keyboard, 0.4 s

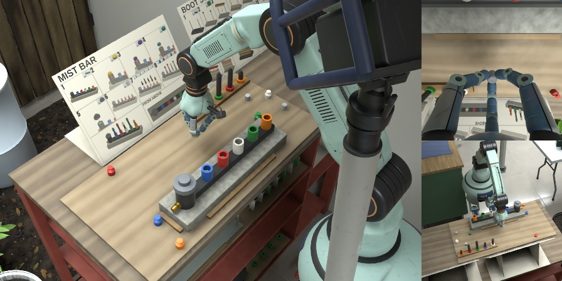R -38 977 964, 0 100 0, -95 0 -31, 13, tips 0 -14 146, 13 7 146, -13 8 146. Base. Camera 1082, 0 73 68, 100 0 0

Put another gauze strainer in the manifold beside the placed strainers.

> d70 r45 s35 x13
